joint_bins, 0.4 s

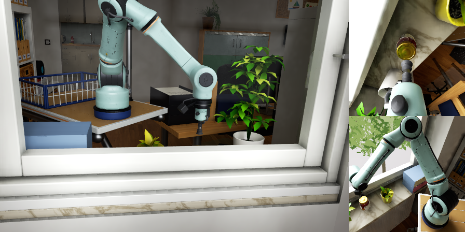R joints -135 -43 -123 120 -52 47 -47, 766 -117 1015, 0 0 -100, -100 -4 0, 40. Camera 1271 -988 1362, -56 78 -27, 81 59 4

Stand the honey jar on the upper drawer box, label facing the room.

125 122 123 129 119 124 135 0
